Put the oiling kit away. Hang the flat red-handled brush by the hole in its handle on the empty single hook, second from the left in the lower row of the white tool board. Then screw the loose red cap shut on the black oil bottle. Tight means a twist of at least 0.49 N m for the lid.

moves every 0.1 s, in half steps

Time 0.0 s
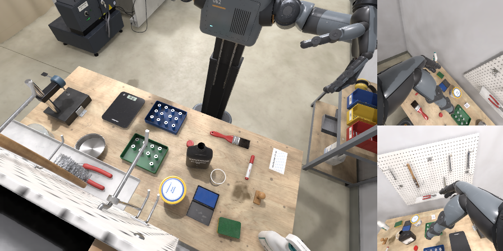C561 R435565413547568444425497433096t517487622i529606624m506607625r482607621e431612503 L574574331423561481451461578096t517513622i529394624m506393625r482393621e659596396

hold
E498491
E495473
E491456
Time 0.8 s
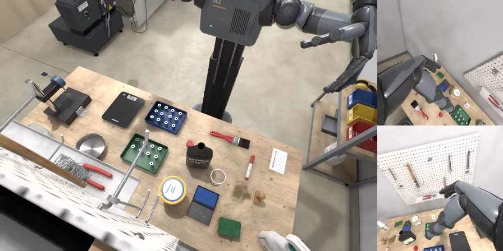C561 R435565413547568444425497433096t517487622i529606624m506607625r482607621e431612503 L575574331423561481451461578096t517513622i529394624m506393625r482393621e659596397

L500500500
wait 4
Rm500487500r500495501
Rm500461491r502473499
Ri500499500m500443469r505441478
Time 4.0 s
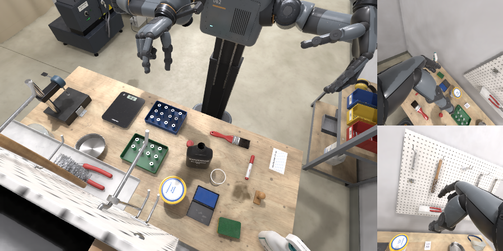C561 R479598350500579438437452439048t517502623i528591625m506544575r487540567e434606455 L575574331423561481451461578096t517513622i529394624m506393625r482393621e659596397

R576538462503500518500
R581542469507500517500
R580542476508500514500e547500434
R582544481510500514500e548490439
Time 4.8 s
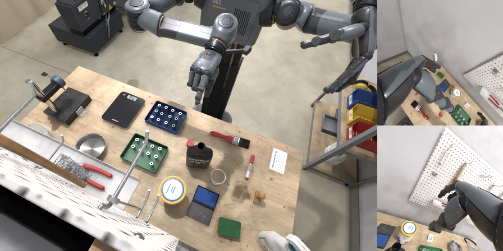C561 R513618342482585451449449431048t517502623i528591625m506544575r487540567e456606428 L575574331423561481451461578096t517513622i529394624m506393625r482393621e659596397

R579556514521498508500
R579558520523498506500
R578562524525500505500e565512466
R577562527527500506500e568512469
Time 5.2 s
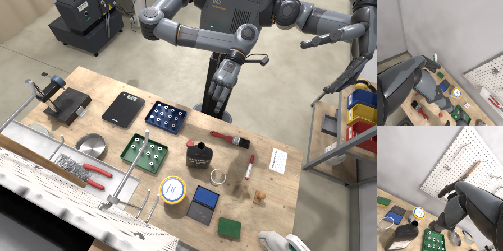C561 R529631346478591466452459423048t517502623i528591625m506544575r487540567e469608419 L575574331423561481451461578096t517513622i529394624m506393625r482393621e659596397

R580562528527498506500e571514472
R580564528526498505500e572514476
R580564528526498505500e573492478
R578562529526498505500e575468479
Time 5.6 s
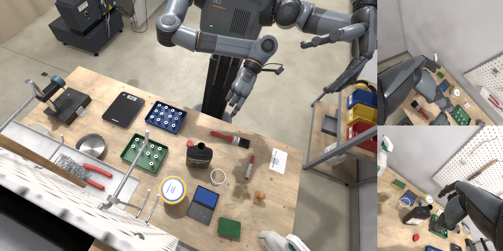C561 R544643352475595482454472416048t517502623i528591625m506544575r487540567e485610414 L575574331423561481451461578096t517513622i529394624m506393625r482393621e659596397

R580562528526498505500e579454484
R580564528526500505500e587454490
R571558527525500505500e582460496
R556546521520498502500e570470502
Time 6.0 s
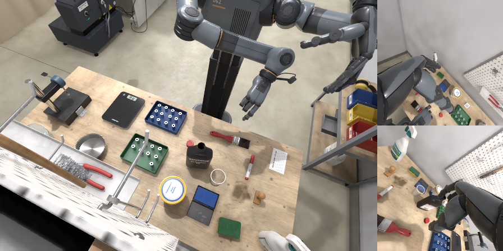C561 R561657358471596500455486412048t517502623i528591625m506544575r487540567e503601411 L574574331423561481451461578096t517513622i529394624m506393625r482393621e659595397

R538528514513498500500e549474504
R514512506
L496498501
hold
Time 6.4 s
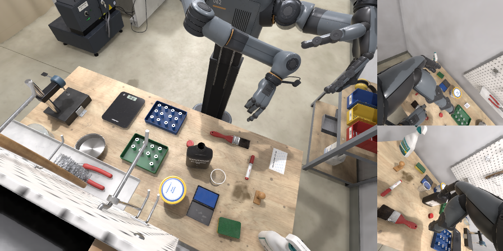C561 R568662361469595507456493411048t517502623i528591625m506544575r487540567e509598412 L575574331423561481451461578096t517513622i529394624m506393625r482393621e659596397

hold
hold
hold
R502504499 L500504500
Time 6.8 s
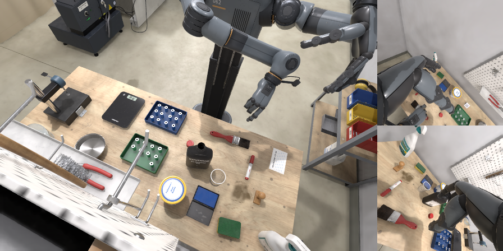C561 R567662361470595507456493411048t517502623i528591625m506544575r487540567e509598412 L575574331423561481451461578096t517513622i529394624m506393625r482393621e659596397

R500514500e502514499 L498514501e499516498
R498524501e500526500 L498524501e499526498
R498532501e500534500 L500534500e500534500
R500540500e500540500 L500540500e501540502
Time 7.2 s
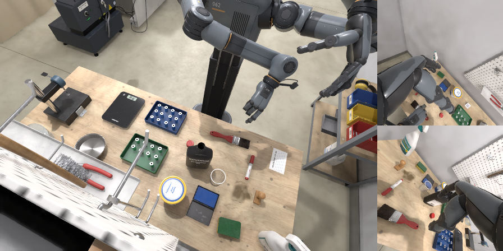C561 R567667361470595507456493411048t517502623i528591625m506544575r487540567e509602412 L574579331423561481451461578096t517513622i529394624m506393625r482393621e659601397

R500548500e502546499 L500550500e500548500
R500552500e502550499 L500554500e502552501
R500548500e502546499 L500548500e500546500
R501546502e502544499 L501544502e500544500
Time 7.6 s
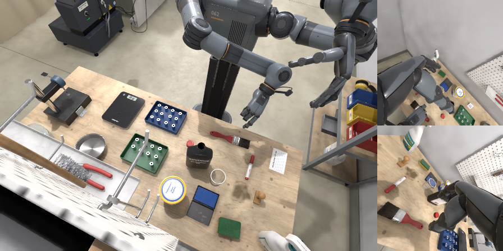C561 R568678361470595507456493411048t517502623i528591625m506544575r487540567e509613412 L575590331423561481451461578096t517513622i529394624m506393625r482393621e659611397

R499540502e500540500 L501540502e500540500
R498536501e500538500 L498536501e500538500
R500538500e500540500 L498538501e500540500
R500542500e502544499 L500542500e500542500
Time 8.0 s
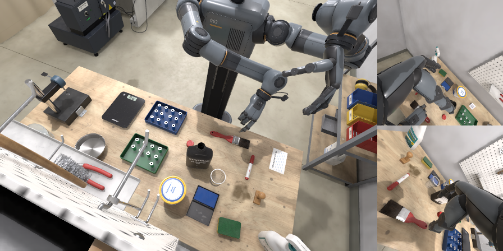C561 R567685361470595507456493411048t517502623i528591625m506544575r487540567e509621412 L574597331423560481451461578096t517513622i529394624m506393625r482393621e659620397

R500540500e500542500 L500542500e500542500
R500542500e500542500 L500542500e500542500
R500540500e500542500 L501540502e500542500
R498542501e500542500 L501540502e500542500
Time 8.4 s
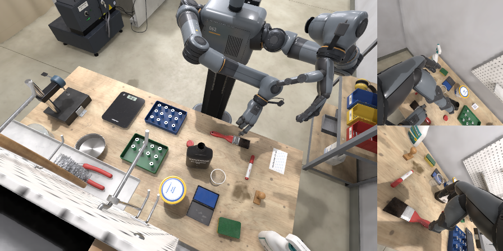C561 R568696361470595507456493411048t517502623i528591625m506544575r487540567e509630412 L575608331423561481451461578096t517513622i529394623m506393625r482393621e659629397

R499542502e500542500 L498542501e500542500
R501542502e502544499 L498544501e500542500
R500538500e502540499 L500540500e500540500
R500538500e502538499 L500538500e500538500
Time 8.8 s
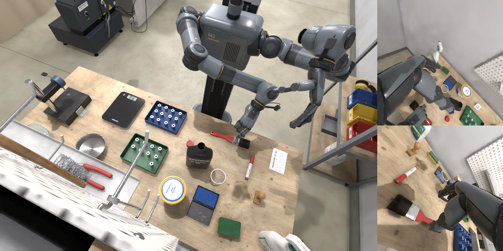C561 R567704361470595507456493411048t517502623i528591625m506544575r487540567e509639412 L575617331423561481451461578096t517513622i529394624m506393625r482393621e659638397

R500538500e502538499 L500538500e500538500
R500538500e502538499 L501536502e500538500
R500536500e500536500 L501534502e500536500
R500534500e500536500 L498534501e500534500
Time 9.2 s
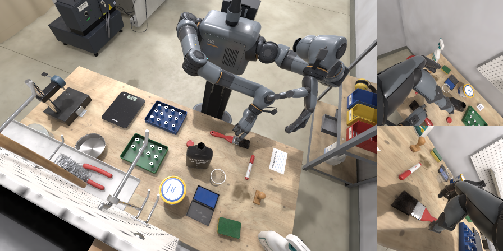C561 R568712361470595507456493411048t517502623i528591625m506544575r487540567e509647412 L575624331423561481451461578096t517513622i529394624m506393625r482393621e659646397

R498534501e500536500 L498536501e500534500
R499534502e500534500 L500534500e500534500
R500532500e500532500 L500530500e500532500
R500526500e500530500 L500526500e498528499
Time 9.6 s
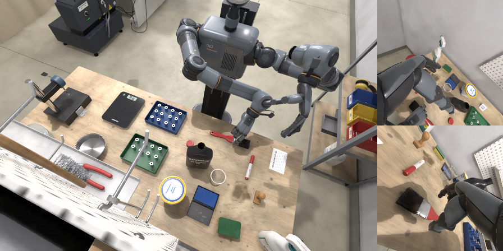C561 R567719361470595507456493411048t517502623i528591625m506544575r487540567e509655412 L575631331423561481451461578096t517513622i529394623m506393625r482393621e659653397

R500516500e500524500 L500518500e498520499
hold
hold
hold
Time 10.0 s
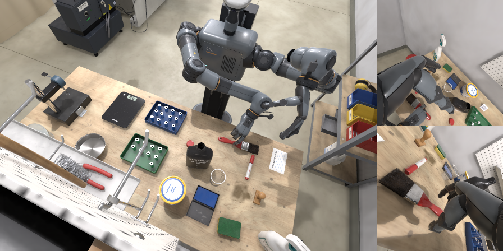C561 R567722361470595507456493411048t517502623i528591625m506544575r487540567e509658412 L575634331423561481451461578096t517513622i529394624m506393625r482393621e659655397

hold
hold
R515506487497500490500t500503500i500496500e505490503
R530508474494498479500t500509501i499491501m500500499r500500499e511486501
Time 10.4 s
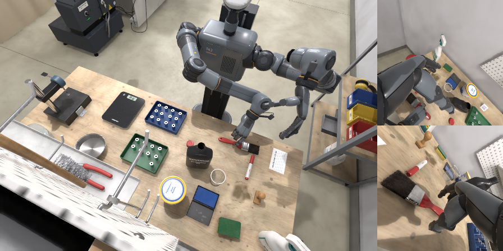C561 R570723359474596506455493411046t517503623i527589625m506544575r487540567e510657412 L574635331423561482451461578096t517513622i529394624m506393625r482393621e659656396

R540510465492498473500t500502500i500497500m500500501r500500501e511486503
R540516465490498474500t500509500i499491500m500500499r500500499
R530528474492498480500t500498500i500503500m500500501r500500501
R516530485496500487500t500498500
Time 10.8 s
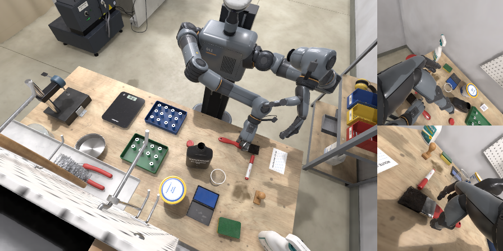C561 R577727352490600500456496410038t517509624i527584625m506544575r487540567e512657412 L575634331423561481451461578096t517513622i529394623m506393625r482393621e658656396

R506530494498500492500
R502526499e495522497
R501516502e498518499
hold
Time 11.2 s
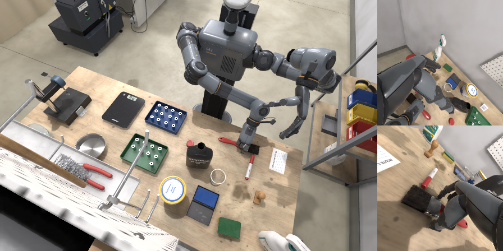C561 R578731352492600500456496411043t517506624i527587625m506544575r487540567e512661412 L575634331423561481451461578096t517513622i529394623m506393625r482393621e659656396

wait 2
Rt500503500i500497500
hold
Ri500497500
Rt500503500i499497500
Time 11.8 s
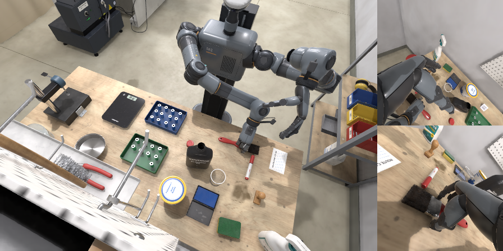C561 R578731352493600500456496410041t517507624i527585625m506544575r487540567e511662412 L575634331423561481451461578096t517513622i529394624m506393625r482393621e659656397

Ri499496500
Rt500499500
Rt500498500i499496500
Ri499495500
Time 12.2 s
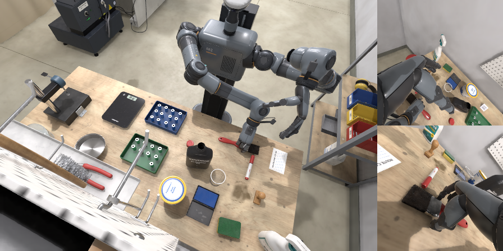C561 R578731352493600500456496410039t516506624i527581625m506544575r487540567e511662412 L575634331423561481451461578096t517513622i529394624m506393625r482393621e659656397

hold
Ri499495500
Ri499494500
Ri499494500
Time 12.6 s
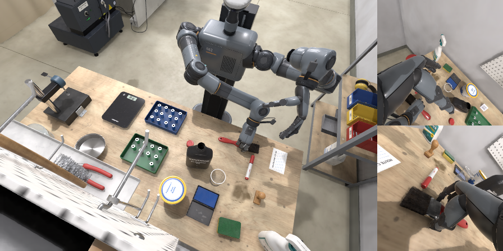C561 R578731352493600500455496411037t516506624i526575625m506544575r487540567e511662412 L575634331423561481451461578096t517513622i529394623m506393625r482393621e659656397

Ri499493500
Ri499493500
Rt501501500i500497499
Rt501516499i499486495m500500498r500500498
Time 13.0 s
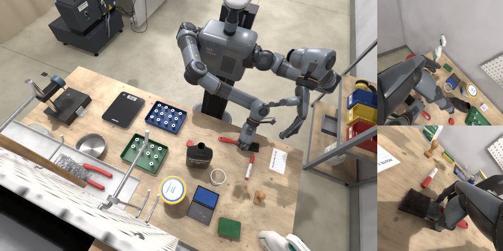C561 R578731352493600500455496411035t516505624i525569626m506544575r487540567e511662412 L575634331423561481451461578096t517513622i529394623m506393625r482393621e659656396

Rt502532496i498474489m500500497r500500497
Rt503542492i497466484
R490500501i497467485m500500497r500500497
R473498508t506541491i497465484m500500497r500500497
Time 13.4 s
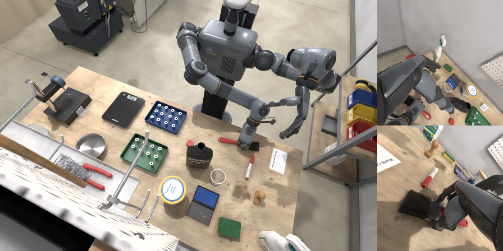C561 R578731352492600500456496410031t513508623i525567624m506544572r487540564e511661412 L575634331423561481451461578096t517513622i529394624m506393625r482393621e659656397

R451494517m500500497r500500497
R430494523m500500497r500500497
R416494527e417478502
R411498531t509539492i497464483m500500497r500500497
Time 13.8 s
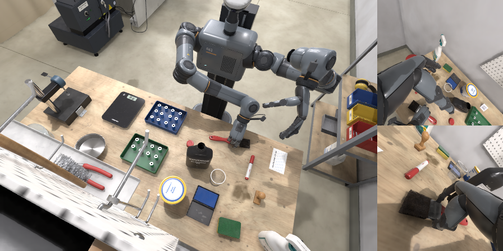C561 R564730356492600499456496410030t512509623i525568625m506544568r487540560e496658412 L575634331423560482451461578096t517513622i529394623m506393625r482393621e659656396

R414500532
R416502532m500500497r500501498
R428502526e435484520
R447504518t509539492m500500497r500501499
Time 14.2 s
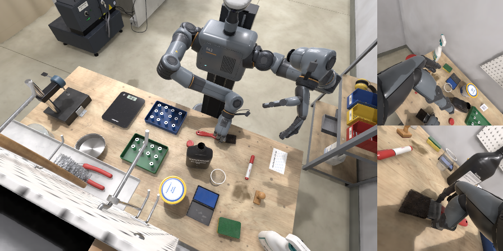C561 R548730362493600499456496410030t514509623i525568625m506544566r487541558e479655415 L575634331423560482451461578096t517513622i529394623m506393625r482393621e659656396

R469504509
R487502504m500501499r500501499
R498500501502500501500
hold
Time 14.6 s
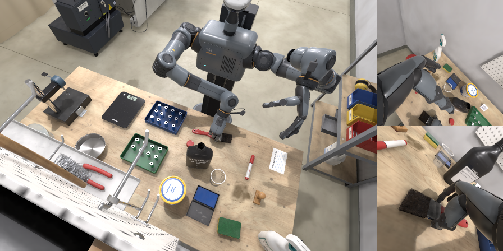C561 R542731364492600500456496410031t515509623i525568625m506545564r487542557e475655417 L575634331423561481451461578096t517513622i529394623m506393625r482393621e658656396

hold
Rt503521498i498480494
Rt499500500i500499500
Rt500499500i500501500
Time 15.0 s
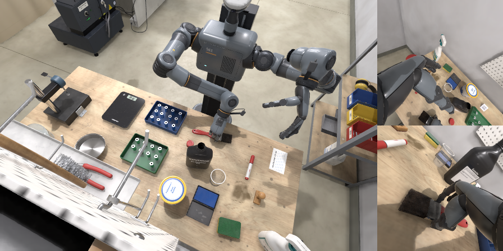C561 R543731364492600500456497410033t515507623i526569625m506545564r487542557e475655417 L575634331423561481451461578096t517513622i529394624m506393625r482393621e659656396

Rt500499500i500501500
Rt501499500i500502500
Rt501498500i500502500
Rt501495500i501513500m500499504r500499504
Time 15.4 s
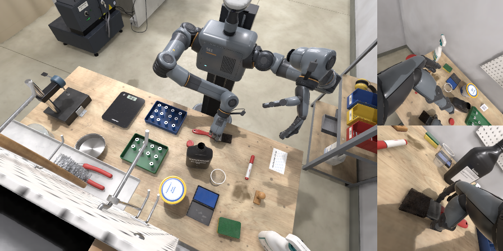C561 R543731364492600500456496410037t515505623i526572625m506545564r487542557e475655417 L575634331423561481451461578096t517513622i529394624m506393625r482393621e659656396

Rt501493500i501516500m500500506r500499505
Rt501497500m500500506r500499505
Rt501501500i501506499m500500506r500499505
R500500500502500506500t501505500m500499505r500499505
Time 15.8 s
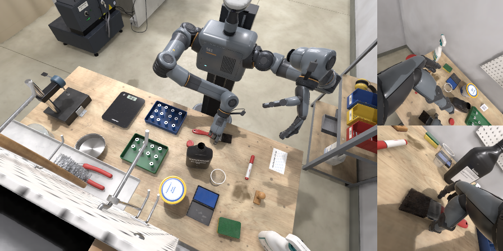C561 R543731364492600500456496410048t516501623i527587625m506544570r487541563e475655417 L575634331423561481451461578096t517513622i529394624m506393625r482393621e659656396

R504500501505500515500m500499504
R506500500508498525500
R508500498509498531500t500503500m500500501
R508500498510498533500
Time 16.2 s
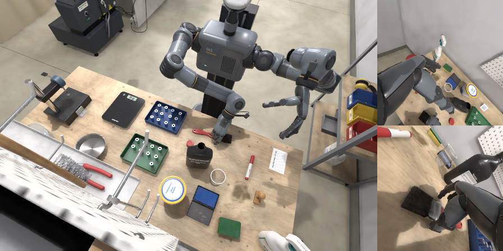C561 R543731364473596506458494410044t517504623i527587625m506544574r487540566e484654414 L575634331423561481451461578096t517513622i529394624m506393625r482393621e658656396

R508502500507496531500
R506502498507496531500t501502500
R506504498510498533500
R506504500509498531500
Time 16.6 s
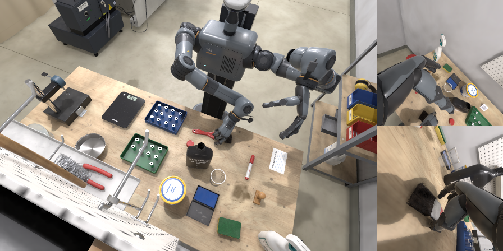C561 R544730364452587512461491408043t516506623i527587625m506544574r487540566e496654412 L575634331423561481451461578096t517513622i529394624m506393625r482393621e658656396

R506506500507498531500e562504498 L500500500
R506506498507496529500t501501501
R504508499508496527500t501501501e542526500
R502506499506498519500e523536499
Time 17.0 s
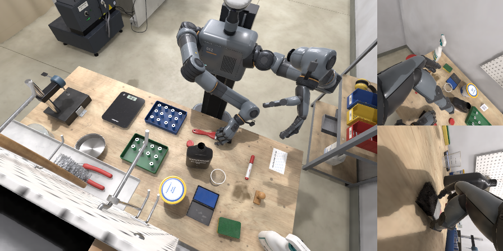C561 R545731364435574516465490407042t516507624i527587625m506544574r487540566e508656412 L575634332423561481451461578096t517513622i529394624m506393625r482393621e659656397

Rt501500500
R498504501t502499500
hold
hold
R498502507498496501500t501502500i499494500
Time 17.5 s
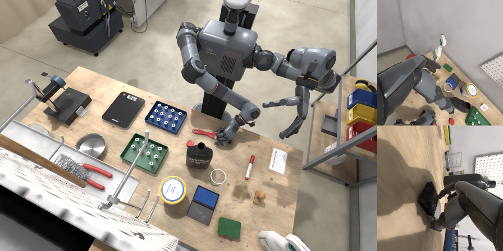C561 R545731364434573517465490407042t516507624i527587625m506544574r487540566e509659412 L575634331423561481451461578096t517513622i529394623m506393625r482393621e659656397

R497502511498492501500t501502500
R497502509t501502500i499494501
Rt501502500i500494500
Rt501502500
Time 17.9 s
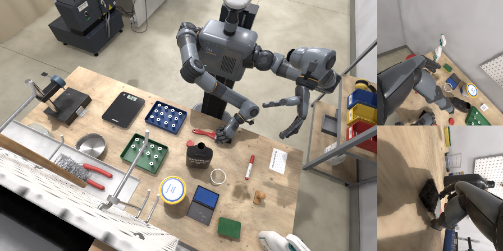C561 R545731366433573514468489406036t516509624i527580625m506544574r487540566e508658412 L575634332423561481451461578096t517513622i529394623m506393625r482393621e659656397

Rt501502500i500495500
Rt501503500i500495500
Rt501504500
Rt501504500i500495500
Rt501506500i499494499
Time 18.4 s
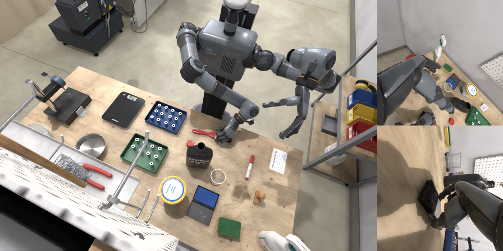C561 R545731366433573514468489406032t516511624i526575625m506544574r487540566e507658412 L575634331423561481451461578096t517513622i529394624m506393625r482393621e659656397

Rt502520497i498481495m500500498r500500498
Rt503534493i497469489m500500497r500500497
Rt504538490i497465486
Rt505539490i497463486m500500497r500500497
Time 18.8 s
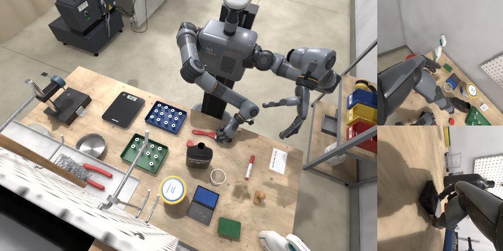C561 R545731365433573514468489406028t514514623i526574625m506544572r487540564e507658412 L575634331423561481451461578096t517513622i529394624m506393625r482393621e659656397

R501492502t507538490m500500497r500500497
R500482500i497463485m500500497
R498464499t510538489m500500497r500500497e499466502
R498450501t509532493i497470490m500500497e502446506
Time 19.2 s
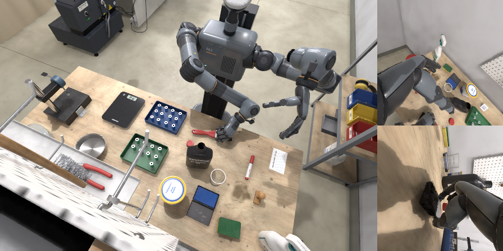C561 R545727365433573514468489406027t512514623i526573625m506544568r487540561e507655412 L575634331423561481451461578096t517513622i529394624m506393625r482393621e659656397

R501448502t509524496i498477493m500500497r500501497e507442508
R502458501t508528495i498473492m500500497e509450510
R502476499t507532493i498470490m500500497r500501498e509468508
Rt505536491i497466487m500501498r500501498
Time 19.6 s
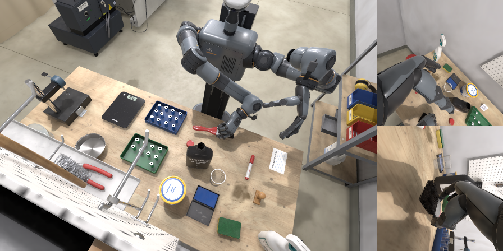C561 R545719366433573514468489406028t516513624i526573625m506544565r487541558e508645414 L575634332423561481451461578096t517513622i529394623m506393625r482393621e659656397

Rt506539489i497463485r500501499
Rm500501499r500501499
R500498500
R500494500r500501500e500494500 L501494502e500494500
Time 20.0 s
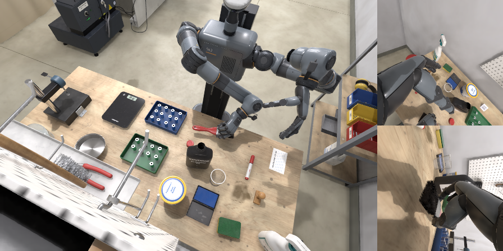C561 R545718365433573514468489406028t514514623i526573625m506545563r486542556e509645414 L575634331423561481451461578096t517513622i529394624m506393625r482393621e659656397

R500484500e500484500 L500484500e500484500
R499474502e500474500 L498474501e500474500
R499464502e498466501 L499464502e500466500
R500454500e498460501 L499454502e500458500
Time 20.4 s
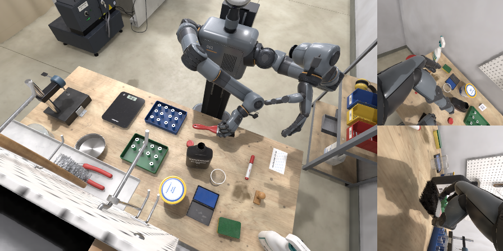C561 R545714366433573514468489406028t514514623i526573625m506545563r486543557e508639414 L575630331423561482451461578096t517513622i529394623m506393625r482393621e659651397

R500450500e498456501 L500450500e498452499
R500454500e498456501 L500456500e500456500
R500456500e500456500 L500456500e500458500
R500458500e500456500 L500458500e500458500
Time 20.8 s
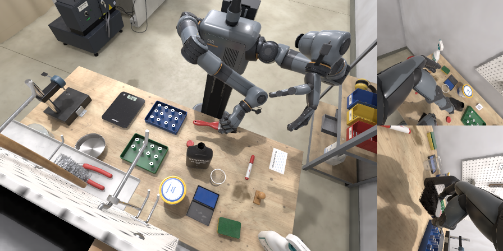C561 R545703365433573514468489406028t514514623i526573625m506545563r486543557e508630414 L575619331423561481451461578096t517513622i529394623m506393625r482393621e658641396

R498454501e500454500 L500454500e500454500
R499454502e500454500 L499454502e500454500
R501454502e500454500 L499454502e500454500
R500456500e500456500 L498454501e500456500
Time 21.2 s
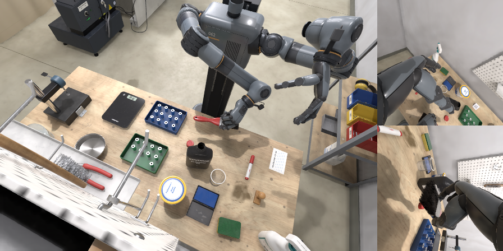C561 R545694366433573514468489406028t514514623i526573625m506545563r486543557e508620414 L575610331423561481451461578096t517513622i529394623m506393625r482393621e658631396

R500458500e500458500 L500458500e500458500
R500458500t509539489e500458500 L500458500e500460500
R500458500e500458500 L500458500e500460500
R500458500e500458500 L500458500e500458500
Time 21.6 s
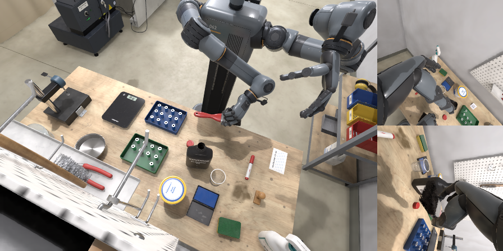C561 R545684365433573514468489406029t515514624i526573625m506545563r486543557e508611414 L575600331423561481451461578096t517513622i529394623m506393625r482393621e658622396

R500458500e500458500 L500458500e501458502
R499460502e500460500 L499460502e500460500
R499458502e500460500 L499460502e500460500
R500458500e500460500 L500460500e500460500
